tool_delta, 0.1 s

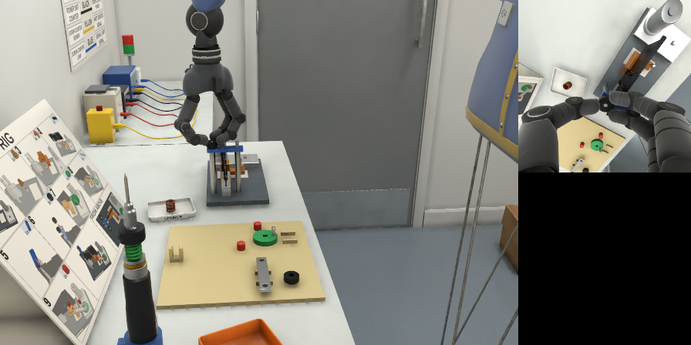R -110 383 1120, 0 100 -1, 84 0 54, 13, tips 0 -19 158, 15 16 160, -15 17 161. Camera 520, 0 38 93, 100 1 0

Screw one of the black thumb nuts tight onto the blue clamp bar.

R501499500500500548487t500504498i500496498m500494498
